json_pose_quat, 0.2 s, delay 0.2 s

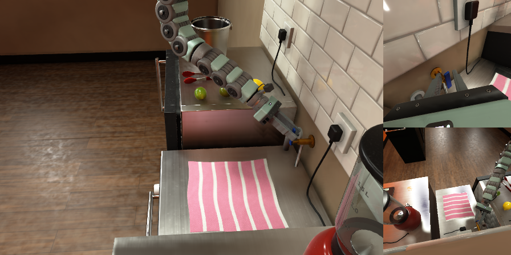R 434 -148 880, 81 -32 -49, -33 -94 6, 33. Base. Camera 261 -984 1517, -17 77 -61, 98 21 -1
{"arm": {"position": [0.434, -0.148, 0.880], "rotation": [0.109, 0.853, -0.130, 0.493], "gripper": 0.033}, "base": [0.000, 0.000, 0.000]}

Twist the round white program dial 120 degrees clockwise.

{"arm": {"position": [0.423, -0.145, 0.883], "rotation": [0.112, 0.855, -0.128, 0.490], "gripper": 0.062}, "base": [0.000, 0.000, -0.001]}
